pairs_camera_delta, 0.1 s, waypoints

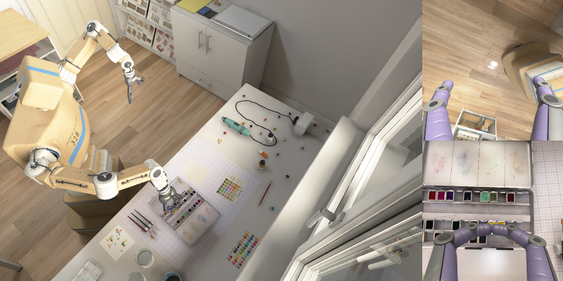R -181 349 1403, 28 74 60, -69 60 -41, 0, tips 0 -8 129, 0 5 130. L -452 -287 1628, -2 55 84, -23 81 -54, 126, tips 0 75 146, 0 -74 147. Base. Camera 1406, 2 -55 -84

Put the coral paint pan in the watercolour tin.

R: position x=+1 y=-15 z=-22 rotation rx=+0.2 ry=-0.6 rz=-0.1 grip=+10 thumb thumb_x=+0 thumb_y=-6 thumb_z=+1 index index_x=+0 index_y=+9 index_z=+1 | L: position x=+0 y=+0 z=+0 rotation rx=-0.1 ry=+0.0 rz=+0.0 | base forward=+0 left=+0 turn_left=+0.0
